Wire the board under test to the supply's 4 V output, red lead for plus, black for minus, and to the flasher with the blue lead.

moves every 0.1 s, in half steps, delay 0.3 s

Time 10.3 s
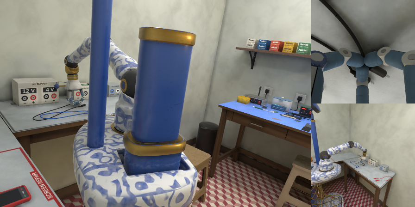C515 R395599563513599495522502597002t500493632i508505632m491504632e441506513

hold
R500498500
hold
hold
hold
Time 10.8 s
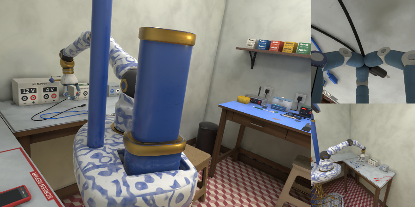C515 R391590557513599495522502597002t500493632i508505632m491504632e440500509

R488498482502480501500
R476494467505460503500
R471492461505450505500
R473494468504450507500
R476496473502450507500
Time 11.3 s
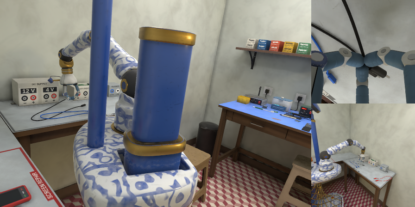C515 R390590555513599497513501599002t500493632i508505632m491504632e440500509

R476496473502450507500
R475496477502450507500
R475498479502450509500
R476498481500452508500
R472500482500452508500
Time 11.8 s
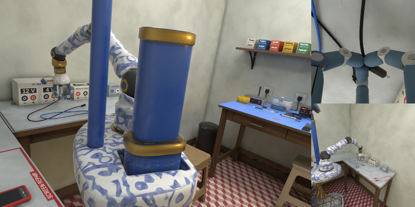C515 R383589547507600505468498595002t500493632i508505632m491504632e440493504

R466502487500450508500
R463506492498452506500
R460510504498462506500
R463514515499474504500
R478510513
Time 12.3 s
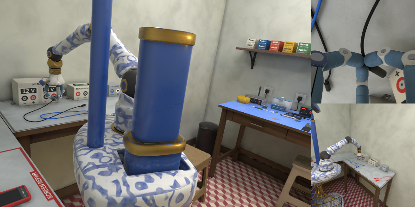C515 R374589543498600506430494571002t500493632i508505632m491504632e441492504

hold
hold
R500498500
hold
hold
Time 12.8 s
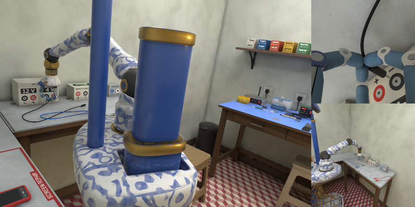C515 R368591545495600505420493559001t500493632i508505632m491504632e438499507

R495500505501498502500
R489500511501496502500
R488502515500494500500
R488502513500496500500
R494500509
hold
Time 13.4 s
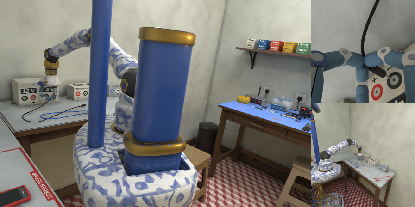C515 R367591546494600506419492558001t500493632i508505632m491504632e438500507

hold
R500500500
hold
R500500500502498501500
hold
R499502502502498501500
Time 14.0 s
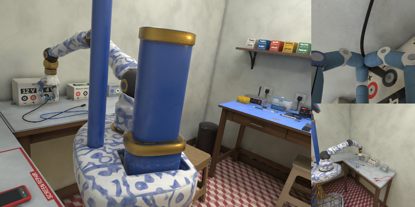C515 R365591548494600506418492557001t500493632i508505632m491504632e437502507

R499502504
R499502504
R499502504
R499502504
hold
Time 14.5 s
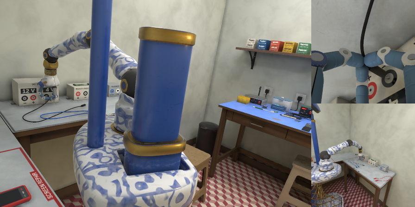C515 R365592549494600507417491556001t500493632i508505632m491503632e437502507

R497500503
R495500505
hold
R499498502
Rt500506496
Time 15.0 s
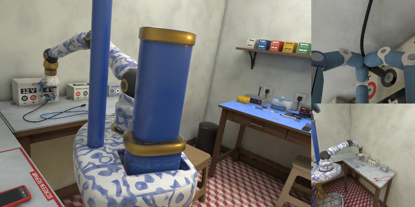C515 R365592549494600507417491556001t500493632i508505632m491503632e436503508

hold
hold
R495498505501502502500
R492498508503504505500
R489498511503506505500
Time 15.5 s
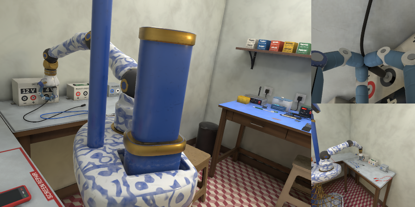C515 R365592550494600507417491556001t500493632i508505632m491503632e436504508

R489500511501504504500
R488500513503504505500
R488500515503506505500
R486498515503506505500
R486500515503504505500
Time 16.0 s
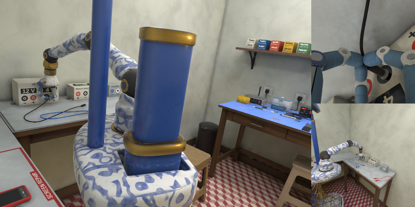C515 R363592551491599508420488558001t500492633i508504632m491501632e436505508

hold
R491502512501502502500
hold
hold
R498502506
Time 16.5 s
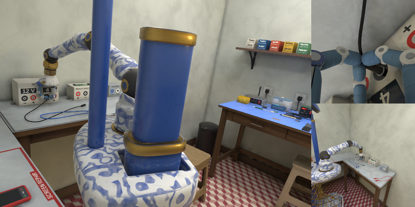C515 R361592552488599510422484560002t500490633i508502632m491499631e436505508

R504502501
R504502499i492498495
R504500499
R502500499
Rm508499495
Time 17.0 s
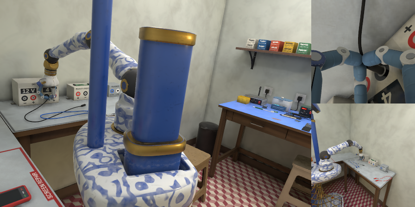C515 R362592552487599511422483561001t500491633i508503632m492500631e436503508

Rt500505497i495498498m505501498
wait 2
Rt500501497i498499498m502502498
R499502502500502500500t500495498i503502499m497504500
R499500502t500491499i506504500m494506501
R500496500500498500500t500491500i506505501m494506501
R502488499i505504501m494506501e507496504
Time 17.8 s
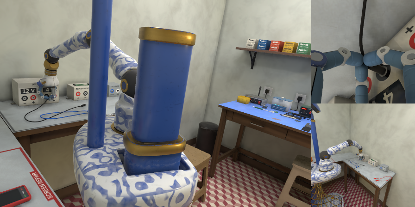C515 R362592552488599511423484561002t500491633i509504632m491503632e437502507

R505478495t500498500i502502501m497503501e510486501
R511462482i501500500e517466492
R518450463501504498500m500499500e522446481
R524450440497524497500m501499500
R525458422493544494500
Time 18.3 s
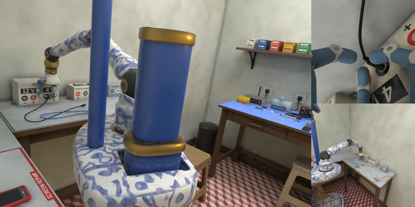C515 R363589551487599511422483561020t500482632i515509633m484510633e438501508

R523470415492556492500
R517478420492560492500
R514482425489562493500
R511484426489562495500
R512486424490560497500
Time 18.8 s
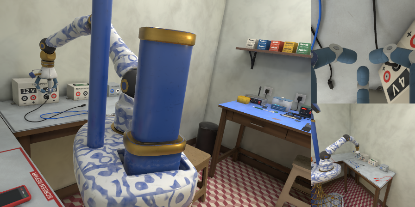C515 R368579536493599511440487579019t500482632i515509632m485509633e442486498

R511486420490558497500
R510488422490550497500
R508490430492540498500
R505494458496522499500
R502498484498508499500
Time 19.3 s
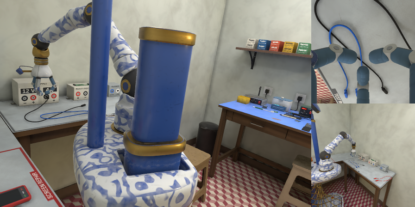C515 R372574513500600503496497600019t500482632i515509632m485509633e441478487

hold
hold
hold
B503495504
B509487510
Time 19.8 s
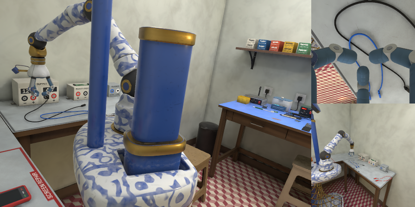C515 R372574506500600500510500600019t500482632i515509632m485509633e442475483

B515478518
B521469525
B527461532
B532455537
B536450541
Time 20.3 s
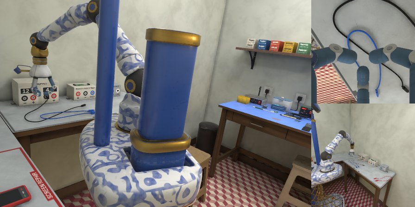C515 R374574507501600500507500600019t500482632i515509632m485509633e444475486

B539447544
B540445545
B540444546
B539445545
B538448544
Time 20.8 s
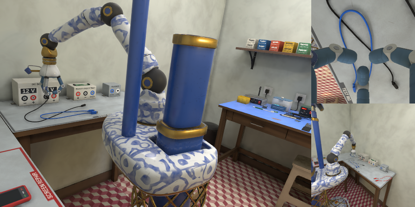C515 R381573515500600500493500600019t500482632i515509632m485509633e453475504

B535452540
B530458534
B524465528
B519473522
B513481516
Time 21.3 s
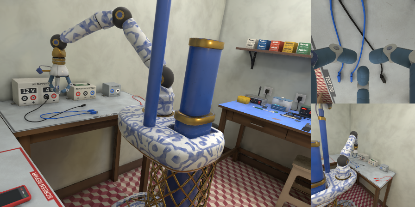C515 R387574526500600500476500597019t500482632i515509632m485509633e460475526

B506490508
hold
hold
hold
hold
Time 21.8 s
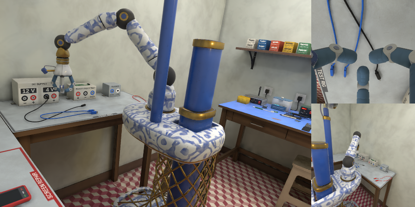C515 R389574531500600500470500595019t500482632i515509632m485509633e462475536

hold
hold
R509512522500508500500
R517528546500518500500
R524546567500532500500
R527556574500540500500
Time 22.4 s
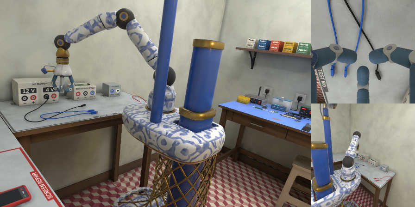C515 R389574531500600500471500596019t500482632i515509632m485509633e462475536

R526564565500540500500
R519564550502536501500
R513560533502524501500
R508548516500514500500
R502528507
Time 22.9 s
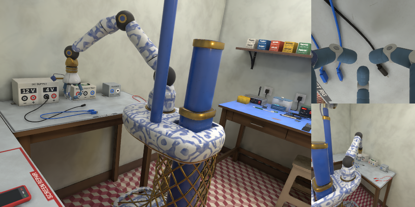C515 R396588547501600500501500600019t500482632i515509632m485509633e462476541

hold
hold
hold
R519502522499504502500
R535506542499510502500
R537514546500510500500
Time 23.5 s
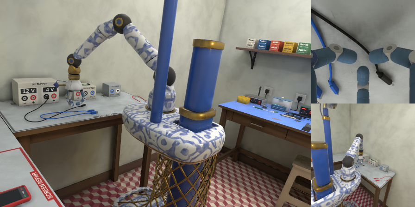C515 R397596550500600500510500599019t500482632i515509632m485509633e458480543

R527522534501506498500
R514524518
R507520508500502500500
R502512501
hold
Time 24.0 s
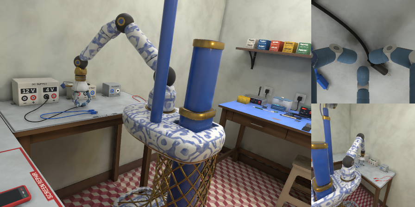C515 R403599559500600500516500599019t500482632i515509632m485509633e461479547

hold
Rt500505500i496498500m504498500
R498500499500502500500
Rm504498500
Rt500504500i496498500m504498500
Rt500504500i496498500m504498500
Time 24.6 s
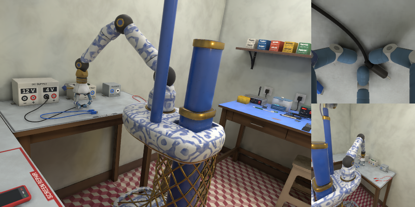C515 R404602560500600500517500599017t500483632i515508632m486508632e460480548

Rt500504500i496498500m504498500
Rt500504500i501500500m499500500
Rt500505500m499500500
Rt500505500
Rt500505500
